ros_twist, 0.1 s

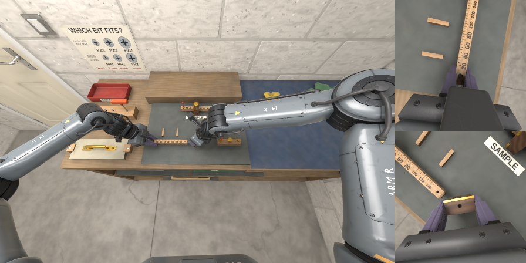R 476 0 72, 22 26 -94, 77 -63 0, 57. L 470 217 51, -1 -47 -88, -100 2 0, 19. Base. Head -1 65. Camera 221 -1 685, 43 -1 -90, -2 -100 0

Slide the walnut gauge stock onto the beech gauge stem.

right_twist: {linear: {x: -0.085, y: -0.009, z: -0.001}, angular: {x: 0.00, y: 0.03, z: 1.00}}
right_gripper: {position: 0.046}
left_twist: {linear: {x: -0.098, y: -0.008, z: -0.005}, angular: {x: 0.00, y: 0.00, z: 0.00}}
left_gripper: {position: 0.008}
cmd_vel: {linear: {x: 0.000, y: 0.000}, angular: {z: 0.00}}
head: {pan: 0.00, tilt: 0.00}
